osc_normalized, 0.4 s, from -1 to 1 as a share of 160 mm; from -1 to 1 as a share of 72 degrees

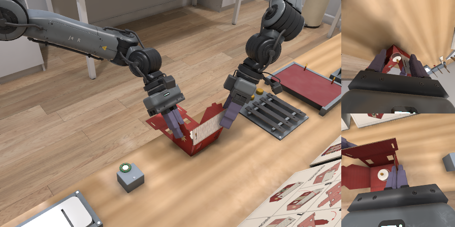R 324 -34 857, 71 2 -70, 2 -100 0, 5. L 372 91 872, 1 -47 -88, 60 -71 38, 64. Base. Camera 712 -428 1411, -55 51 -66, 65 76 4

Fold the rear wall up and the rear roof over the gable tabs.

[0.000, 0.000, 0.000, 0.000, 0.000, 0.000, 0.97, -0.075, -0.056, -0.017, -0.078, 0.044, 0.077, -0.36, 0.000, 0.000, 0.000]
